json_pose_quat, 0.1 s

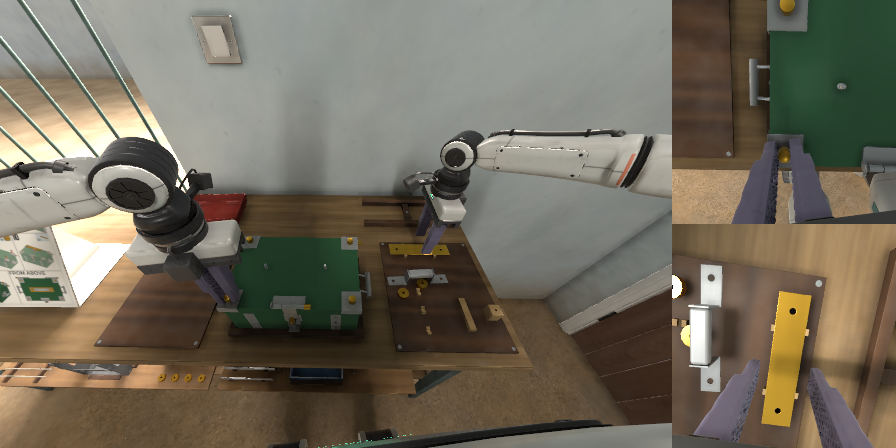R 512 -282 855, 0 0 -100, 99 -12 0, 52. L 366 174 928, 0 0 -100, 5 -100 0, 13. Base. Head -6 46. Camera 149 -8 1317, 69 -7 -72, -10 -99 0
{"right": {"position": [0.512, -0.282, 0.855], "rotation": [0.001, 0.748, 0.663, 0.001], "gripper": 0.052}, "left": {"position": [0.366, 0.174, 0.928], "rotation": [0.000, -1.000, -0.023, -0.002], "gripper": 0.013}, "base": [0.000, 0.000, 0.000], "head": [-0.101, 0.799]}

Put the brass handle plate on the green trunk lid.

{"right": {"position": [0.512, -0.282, 0.854], "rotation": [0.001, 0.748, 0.663, 0.000]}, "left": {"position": [0.366, 0.174, 0.920], "rotation": [0.000, -1.000, -0.023, 0.000], "gripper": 0.000}}
